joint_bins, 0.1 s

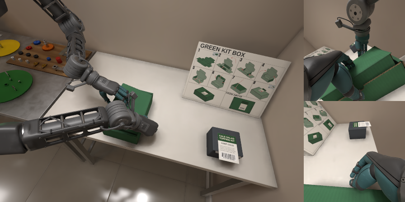R joints 46 12 -61 58 41 -44 69, 652 12 860, -9 57 -81, 94 -21 -25, 4, tips 15 37 124, 21 56 125, 4 56 125, -12 57 121. L joints 14 25 -56 109 -24 -67 65, 491 49 894, 33 0 -95, -95 3 -33, 77, tips 15 -3 125, 21 -94 125, 4 -95 125, -13 -92 122. Torso joints 457. Base. Camera 706 -321 1455, -9 60 -79, 97 24 7

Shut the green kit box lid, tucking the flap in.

128 128 128 128 128 128 128 16 128 128 128 128 128 128 128 128 128 128 128 128 128 128 128 128 128 128 128 197 128 128 128 128 129 128 128 128 128 128 128 128 128 128 128 128
